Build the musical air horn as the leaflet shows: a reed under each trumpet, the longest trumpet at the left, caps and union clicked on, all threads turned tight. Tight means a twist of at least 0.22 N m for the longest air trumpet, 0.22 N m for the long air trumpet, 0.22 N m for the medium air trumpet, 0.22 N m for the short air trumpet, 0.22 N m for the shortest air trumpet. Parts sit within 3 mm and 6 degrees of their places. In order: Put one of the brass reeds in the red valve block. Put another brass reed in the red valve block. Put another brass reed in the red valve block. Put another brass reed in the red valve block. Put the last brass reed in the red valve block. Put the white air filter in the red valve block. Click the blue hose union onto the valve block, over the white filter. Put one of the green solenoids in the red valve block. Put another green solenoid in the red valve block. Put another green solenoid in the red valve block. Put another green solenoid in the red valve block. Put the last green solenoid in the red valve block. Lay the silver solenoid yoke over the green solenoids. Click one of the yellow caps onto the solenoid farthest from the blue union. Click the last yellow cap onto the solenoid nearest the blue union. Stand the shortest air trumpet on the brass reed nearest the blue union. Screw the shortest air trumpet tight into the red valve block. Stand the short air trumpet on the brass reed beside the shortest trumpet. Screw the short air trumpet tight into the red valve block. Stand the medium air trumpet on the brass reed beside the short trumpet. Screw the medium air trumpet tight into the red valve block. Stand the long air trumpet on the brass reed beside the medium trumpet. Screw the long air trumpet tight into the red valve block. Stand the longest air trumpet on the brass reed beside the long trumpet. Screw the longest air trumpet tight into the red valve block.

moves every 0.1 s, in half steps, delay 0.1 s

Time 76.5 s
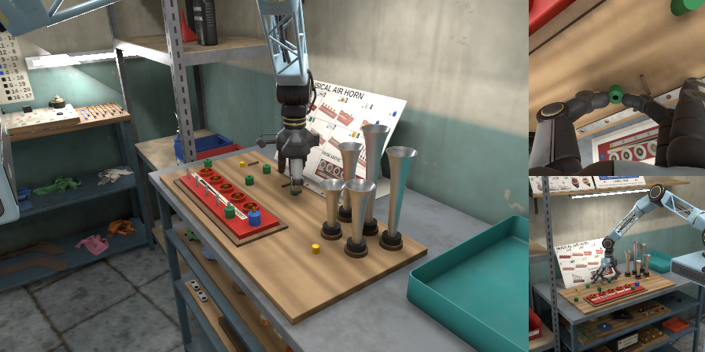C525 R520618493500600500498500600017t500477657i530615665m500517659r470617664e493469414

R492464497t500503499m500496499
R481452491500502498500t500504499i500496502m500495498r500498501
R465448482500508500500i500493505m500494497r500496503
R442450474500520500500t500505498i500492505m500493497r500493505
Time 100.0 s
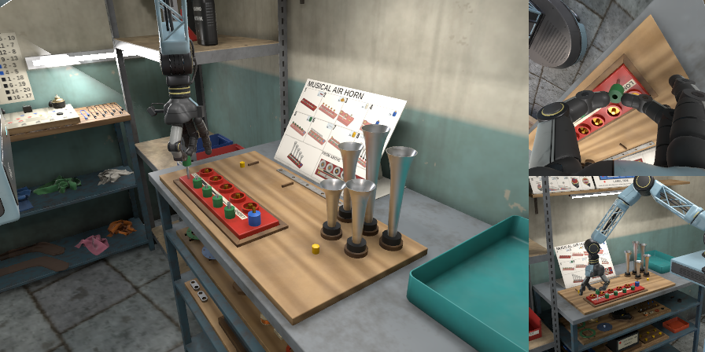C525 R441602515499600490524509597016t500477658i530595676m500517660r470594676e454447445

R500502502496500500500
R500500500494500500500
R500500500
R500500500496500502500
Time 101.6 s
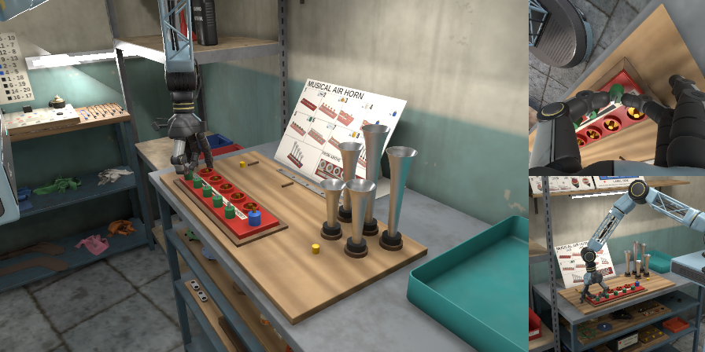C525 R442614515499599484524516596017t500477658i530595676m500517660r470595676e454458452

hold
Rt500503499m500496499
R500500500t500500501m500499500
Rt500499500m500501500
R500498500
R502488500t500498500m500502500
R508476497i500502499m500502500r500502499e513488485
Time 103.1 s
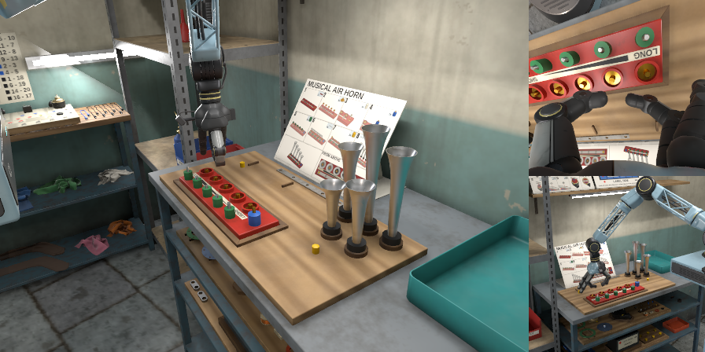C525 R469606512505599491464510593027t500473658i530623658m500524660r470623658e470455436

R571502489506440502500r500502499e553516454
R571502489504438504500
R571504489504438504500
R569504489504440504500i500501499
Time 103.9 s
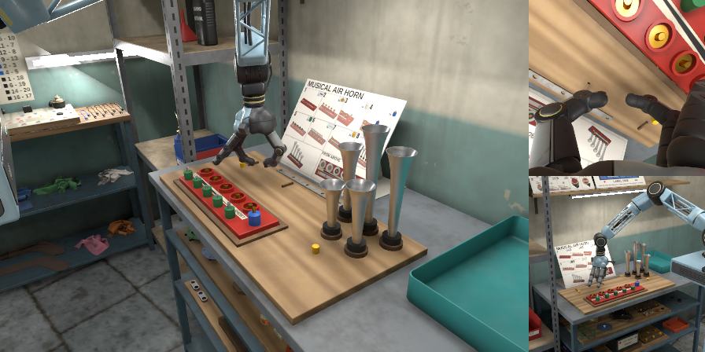C525 R497607508502600500406502534027t500473658i530623658m500524660r470625657e490465418

R569512489500440506500
R572514491500440506500
R572518491500440506500
R572520491500440506500
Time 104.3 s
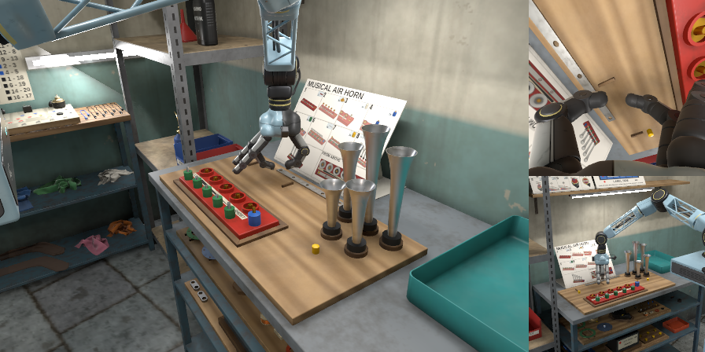C525 R512610506497600500401497490027t500473658i530623658m500524660r470625657e498477410

R572524491498442504500
R568530493498446502500e512566499
R550534496498464502500
R532534496500484500500
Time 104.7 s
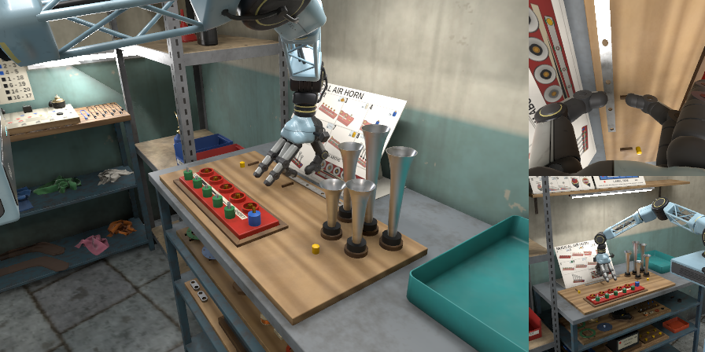C525 R526615504494600497413493451027t500473658i530623658m500524660r470625657e502491407

R514520497500494498500
hold
hold
hold
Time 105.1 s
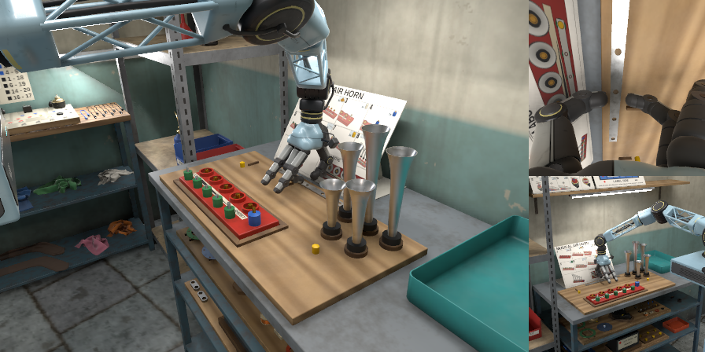C525 R529619503494600496416493447027t500473658i530623658m500524660r470625657e503496408

R498512500
R498522498500502500500
R500524498
R500518500
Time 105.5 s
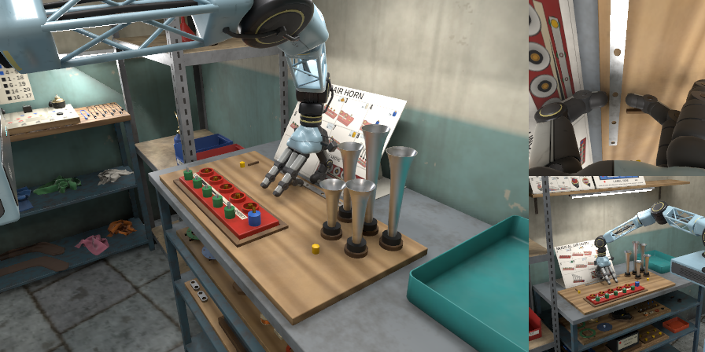C525 R529623503494600496415493448027t500473658i530623658m500524660r470625657e503498409

R500510500
hold
hold
Rt500502501m500496500
Rt500504501m500495500
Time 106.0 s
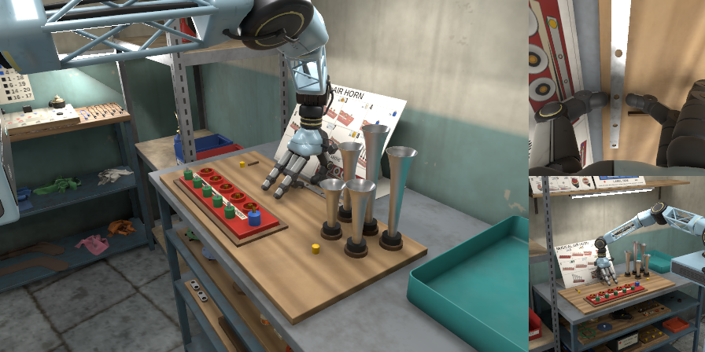C525 R529623503495600497415494448026t500474657i530623658m500523660r470625657e502498409

Rm500495500
Rm500495500
Rt500503501m500495500
Rt500503501m500495500
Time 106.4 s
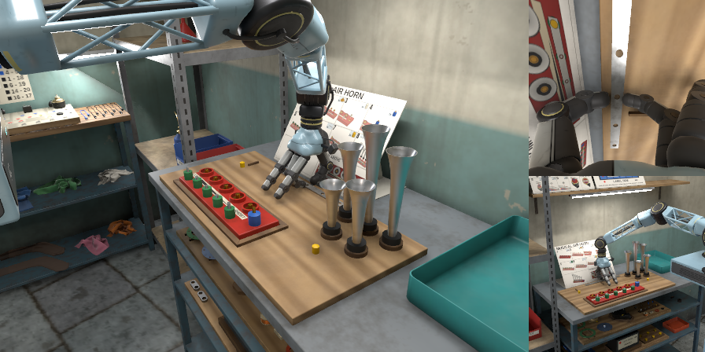C525 R529623503495600497415494448017t500477657i530623658m500517660r470625657e502498409

Rt500504501m500499500
Rt500504500
Rt500504500
Rt500504500
Rt500499500m500499499
Rt500502499i500500499m500494497r500498501
R496500498i500498502m500493497r500496503
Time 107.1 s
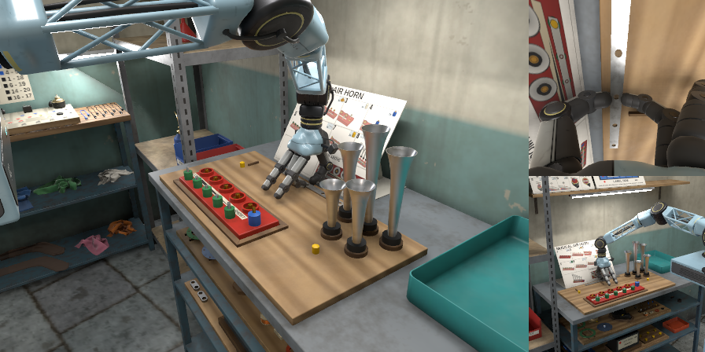C525 R529623503495600497415494448013t500480657i530623658m500516660r470625657e502498409

R496490498t500504499i500497502r500495504
R494476498i500498502m500493497r500493505
R490458497t500506497i500498501m500492496r500493505
R473446494t500507497m500491496r500493505e504458478
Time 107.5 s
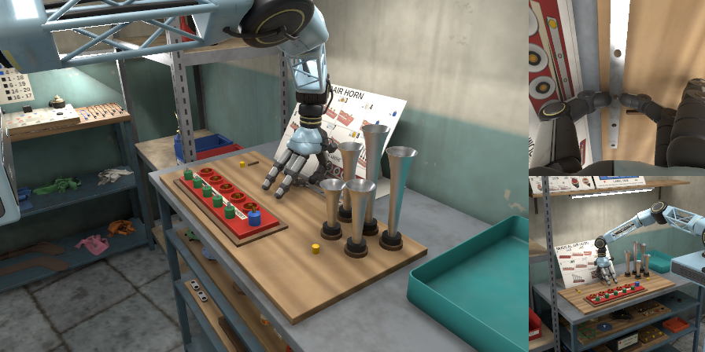C525 R529621503494600496415493448012t500479658i530617664m500515660r470619662e503496408

R453440487i500500499m500490495e504444474
R437442485i500502499m500489495r500496503
R427444483t500508496i500503498m500488494r500495504
R420452482t500509495i500502498m500487493r500494504
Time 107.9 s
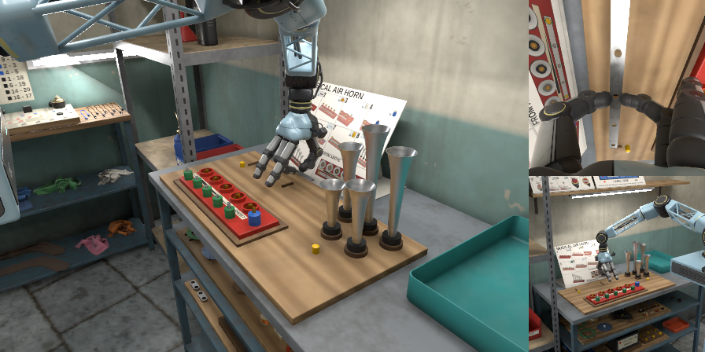C525 R517608500495600497415494448012t500479658i530613667m500515661r470612667e503481403

R418458482
R416462482t500510495i500499501m500486492r500495503e491450487
R414466482t500511494i500495503m500485491r500496502e491456487
R414472480e487456491
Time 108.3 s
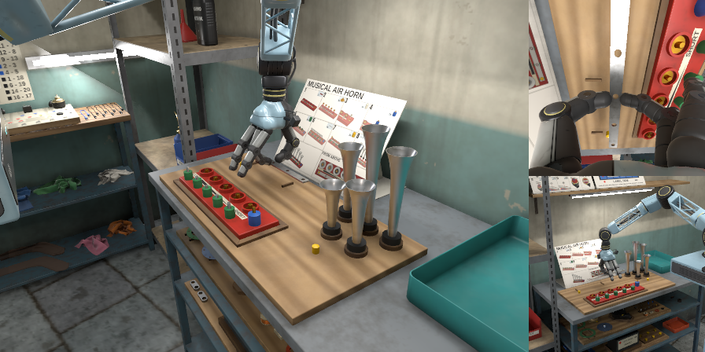C525 R500600497495600497415494448012t500480659i530614666m500515661r470606671e500469400

R412476478m500483491r500496502e484456499
R410482478t500512493i500494503m500483490r500497502e484460501
R410488478500502502500i500493504m500482490r500496502e484466503
R410496476t500513493i500492504m500481489e485474509
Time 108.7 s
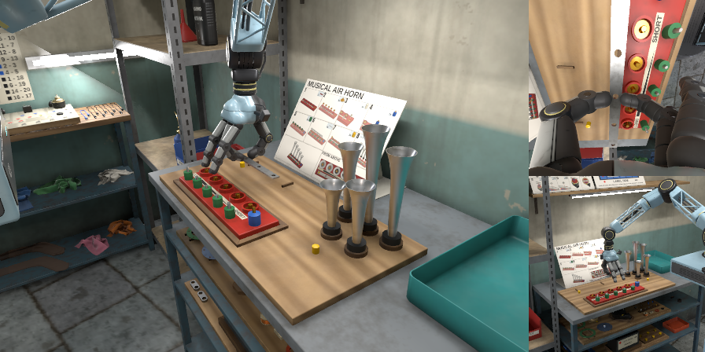C525 R481595492495600497415494448012t500480659i530606671m500515661r470601673e497459400

R412506474t500513492i500493504r500496502e485480513
R420518476i500494503m500480488r500497502e487490519
R434530479e490502523
R455534485e494510523
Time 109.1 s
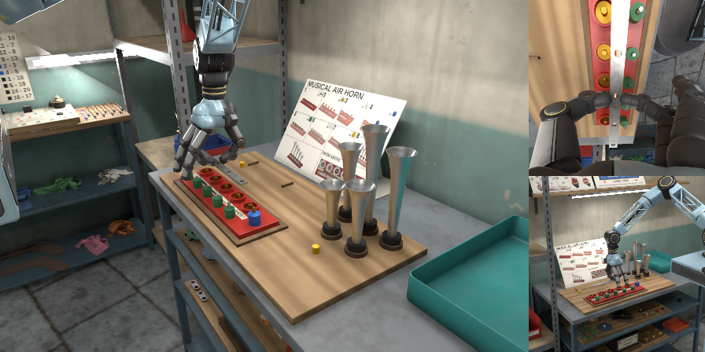C525 R463598487495600497414494449012t500480659i530598675m500515661r470597675e493456404

R473536492i500498501r500498501e499518518
R490526497e501516514
R496514498e502510506
R500500500500500500500e502504500
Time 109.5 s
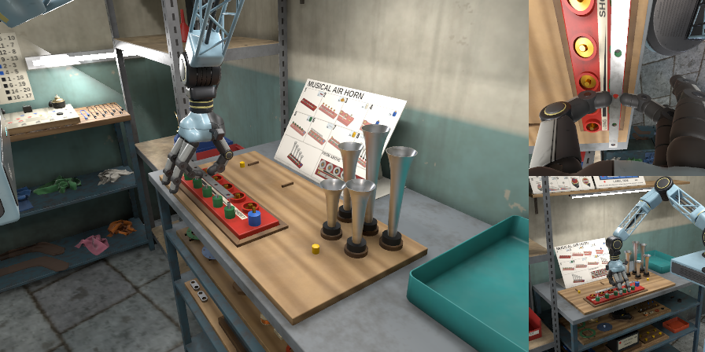C525 R458605486494600497414493449012t500480659i530596676m500515661r470596676e493459407

hold
hold
hold
R500504498
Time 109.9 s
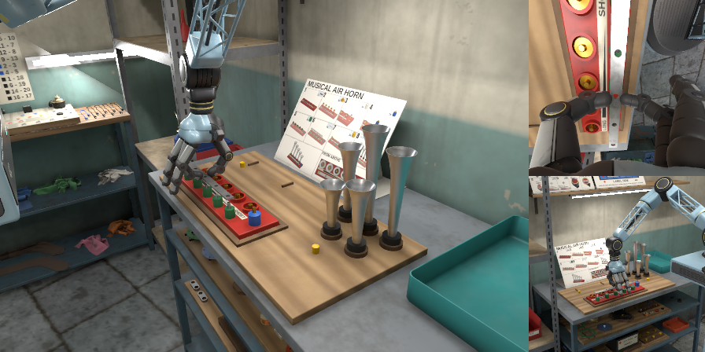C525 R458605486494600497414493449012t500480659i530595676m500515661r470595676e494459407

R500508496
R500510496
R500508498
R500508498
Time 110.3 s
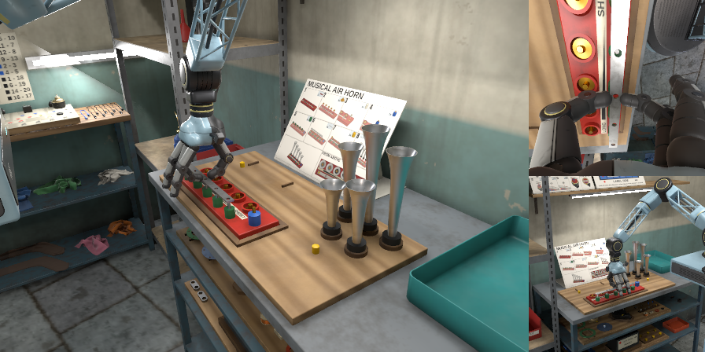C525 R458606485494600497415493449012t500480659i530595676m500515661r470595676e494460407

R500510500
R500514500
R500516500
R500516498
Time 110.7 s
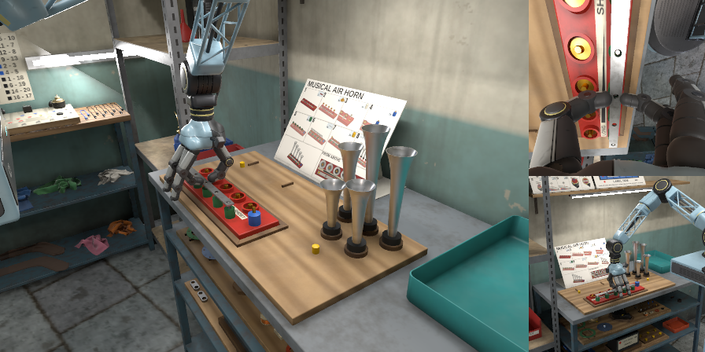C525 R458610485494600497415493449012t500480659i530595676m500515661r470595676e494462409

R500516498
R500510500
hold
hold
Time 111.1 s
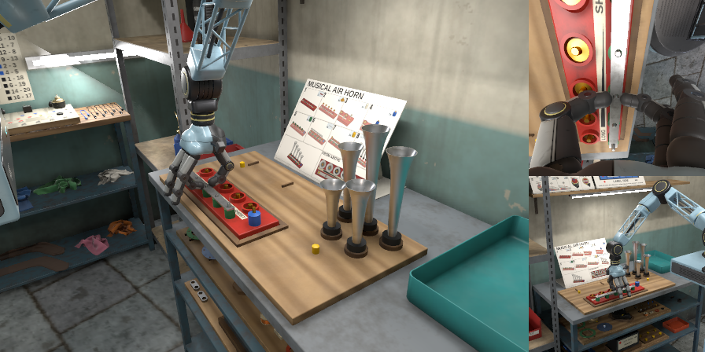C525 R458612485494600497414493449012t500480659i530595676m500515661r470595676e494463409

Rt500507496m500489494
R500500500t500500501m500499500
Rt500499500m500501500
R500498502
R500486504t500498500m500502500
R503474508t500497500i500504498m500503500r500504498
R510470523500510500500t500495500i500512494m500506500r500512494
R515474545500522500500i500518489m500506499r500517490e495498510
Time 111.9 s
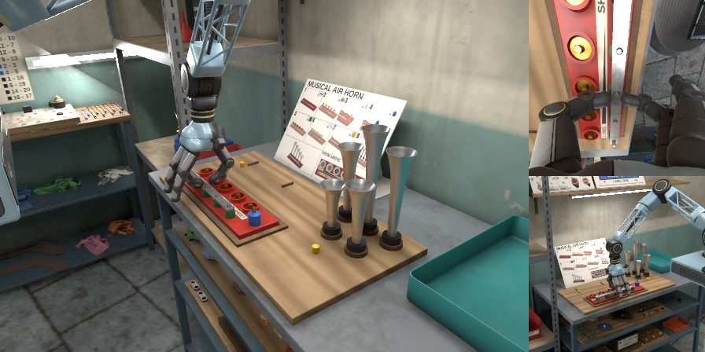C525 R459609486494600497415493448015t500478659i530596676m500517661r470596676e494462409

R523480565500538498500t500498499i500518489r500516490e490504523
R525486572500554498500i500516489m500502499r500514490e482506535
R525492572500562496500i500511491r500513490e479504540
R523498571502562496500i500506494
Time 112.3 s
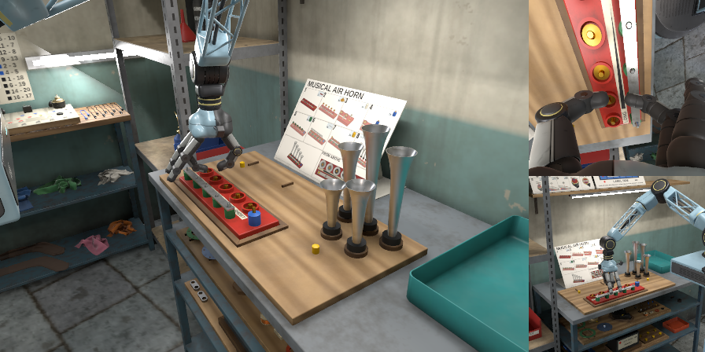C525 R463604498494600498404494473024t500475658i530618663m500523660r470615665e491462413

R525502568502562496500i500504497
R525502568502562496500i500503497r500503498
R523504567500560496500i500505496
R523506567500560496500
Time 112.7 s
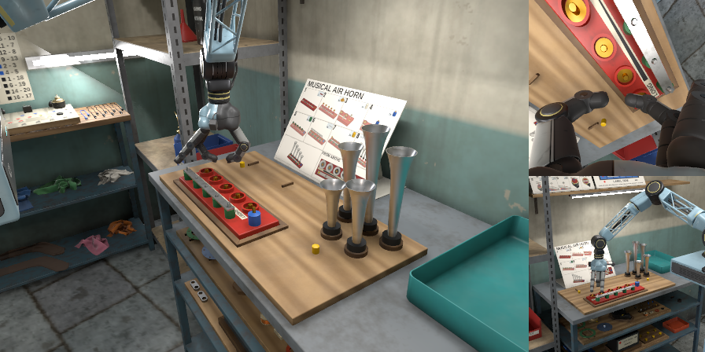C525 R469605515496600501403496525024t500475657i530622659m500523660r470625657e484465426

R523510567500560496500e473524546
R523512567500560496500
R523516565500562498500
R523518567500560498500r500502498
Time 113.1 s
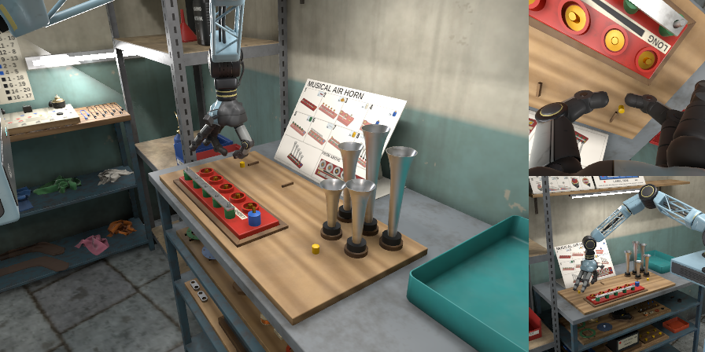C525 R474607529499600501424498565024t500475657i530625657m500523660r470623658e478471436

R523526565500556496500
R523532563500550496500
R515536545500534498500
R510534525500518498500
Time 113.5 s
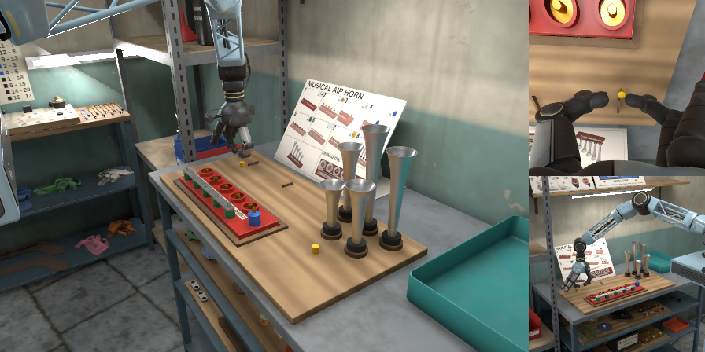C525 R479612543500600500456500590024t500475657i530625657m500523660r470623659e471481447

R505520510
hold
hold
hold
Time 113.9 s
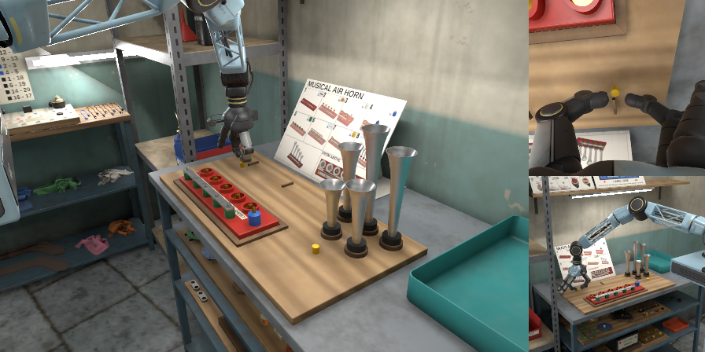C525 R479616545500600500460501592024t500475657i530625657m500523660r470623659e470484449

hold
R500500500
R502508500t500503500m500496500r500502498
R504520500t500505500m500495500
R504524500m500495500
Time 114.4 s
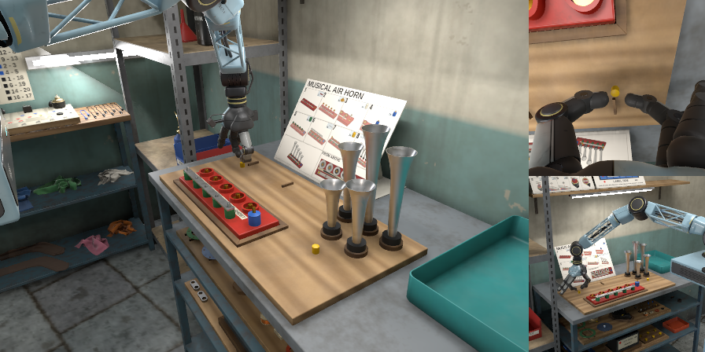C525 R480617545500600500460500592022t500476657i530625657m500521660r470622659e470485449

R500518500t500504501m500495500
R498510500t500503500m500495500
R500504500502500500500t500503500m500495500
Rt500499500m500499500
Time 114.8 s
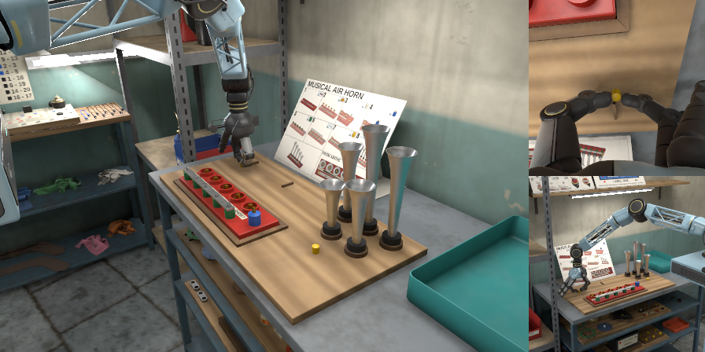C525 R480621545500600500460500592012t500480658i530625657m500516660r470622660e470487449

Rt500504497i500497503m500492495r500501499
Rt500509494i500494506m500484490r500497502
Rt500513492i500493506m500479486r500494505
Rt500511494i500492506m500482489r500493505
